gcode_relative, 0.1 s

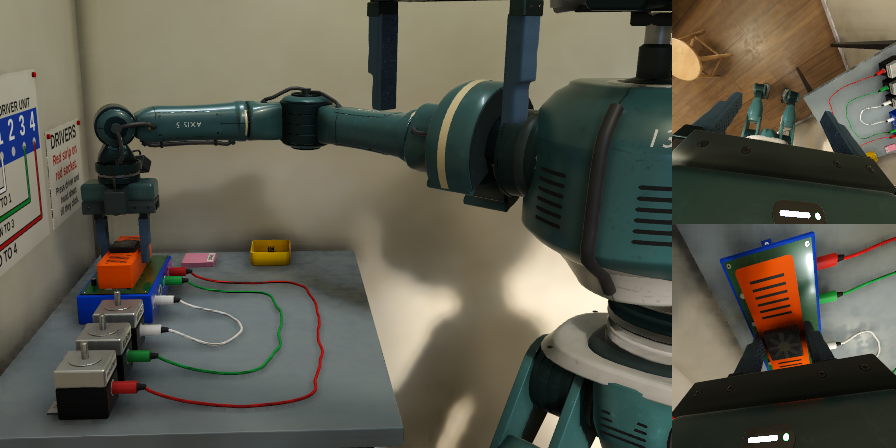R 321 -694 79, -1 1 -100, -73 68 1, 51. L 447 4 382, 0 0 -100, 0 -100 0, 110. Base. Camera 923 340 438, -70 -66 -26, -69 73 0

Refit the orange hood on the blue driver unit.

T1 G91 G1 X-0.1 Y0.5 Z-2.4 A0.0 B0.0 C0.0 S41.5
